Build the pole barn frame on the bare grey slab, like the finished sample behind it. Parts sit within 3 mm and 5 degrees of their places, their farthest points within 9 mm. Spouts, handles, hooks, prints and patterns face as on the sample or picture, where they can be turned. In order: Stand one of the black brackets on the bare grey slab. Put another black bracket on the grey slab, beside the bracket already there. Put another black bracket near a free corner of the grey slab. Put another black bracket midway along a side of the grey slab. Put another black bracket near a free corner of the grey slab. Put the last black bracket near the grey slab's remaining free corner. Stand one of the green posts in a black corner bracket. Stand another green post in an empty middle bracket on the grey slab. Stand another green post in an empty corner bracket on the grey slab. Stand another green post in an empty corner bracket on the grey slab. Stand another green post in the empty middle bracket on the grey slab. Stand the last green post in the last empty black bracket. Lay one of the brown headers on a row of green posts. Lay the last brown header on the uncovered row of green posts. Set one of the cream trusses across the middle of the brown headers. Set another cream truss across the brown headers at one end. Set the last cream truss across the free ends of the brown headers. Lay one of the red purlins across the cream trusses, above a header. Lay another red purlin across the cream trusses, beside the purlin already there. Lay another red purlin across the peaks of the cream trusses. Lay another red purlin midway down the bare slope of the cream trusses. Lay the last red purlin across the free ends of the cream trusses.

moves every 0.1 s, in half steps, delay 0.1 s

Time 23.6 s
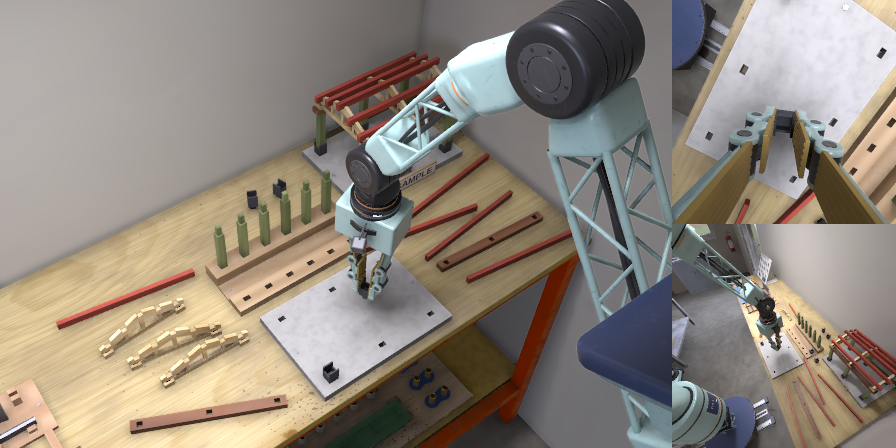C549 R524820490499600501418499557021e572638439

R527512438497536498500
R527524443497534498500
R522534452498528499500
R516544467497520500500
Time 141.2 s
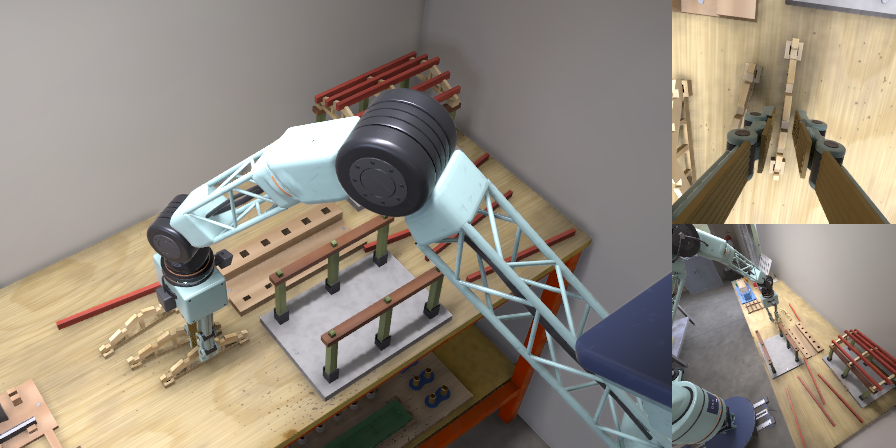C549 R443834466500600500558500419024e521669429

R500502500
hold
R500502500500500500476
hold
R500500500
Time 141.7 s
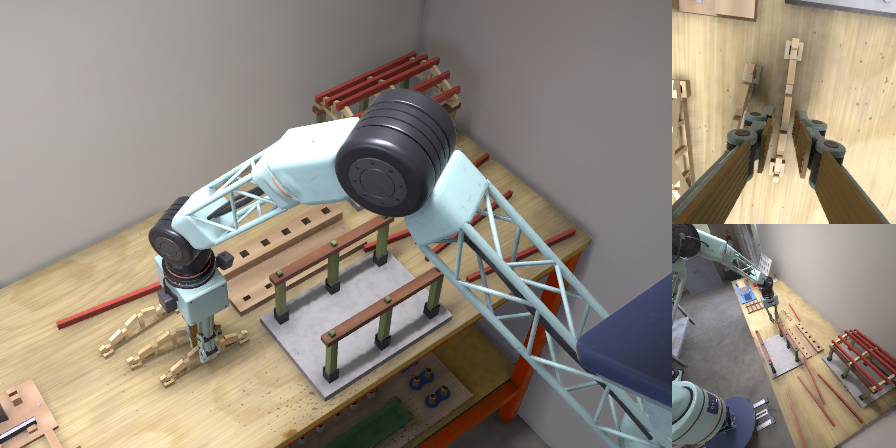C549 R443834465500600500558500419020e521669429

hold
hold
hold
hold
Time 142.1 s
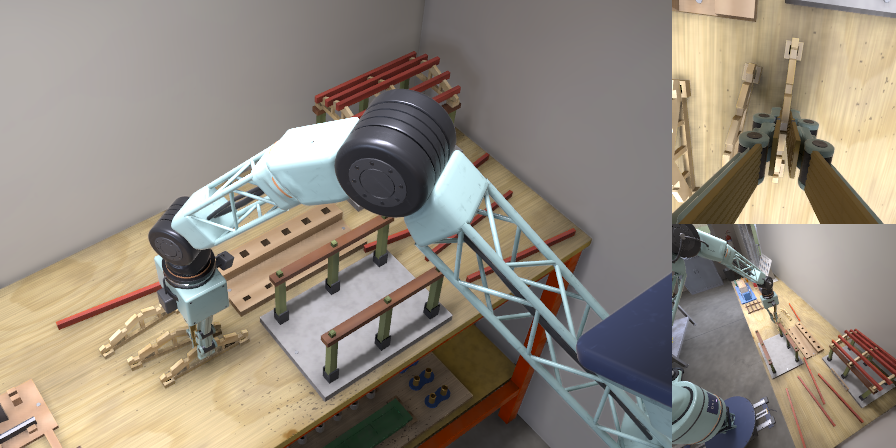C549 R443834466500600500558500419007e521669429

hold
R500484500
R500466500
R500434500
R500410500
R501390498
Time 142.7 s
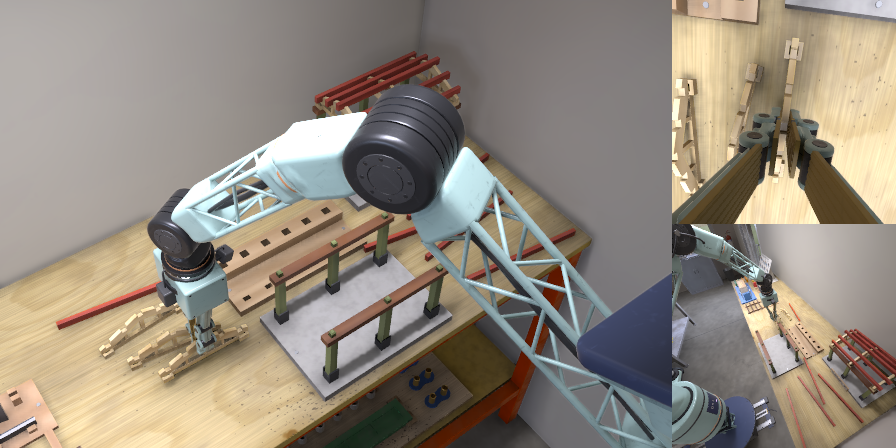C549 R442825466499600500558501419007e526663426

R500386500
R505388504500502497500
R515392506500508497500
R533406512498520499500
